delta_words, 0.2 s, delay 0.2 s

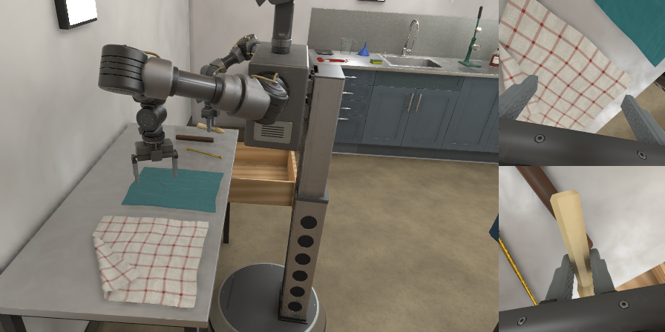R -158 752 1763, 0 100 1, 43 -1 90, 22. L -270 620 1039, 0 100 0, 93 0 38, 110. Base. Camera 1631, 3 48 88, 100 -5 0

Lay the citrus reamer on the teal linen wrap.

R right 1 up 4 near 108 cw 16 close 21 L right 43 down 47 away 10 cw 17 B500500500
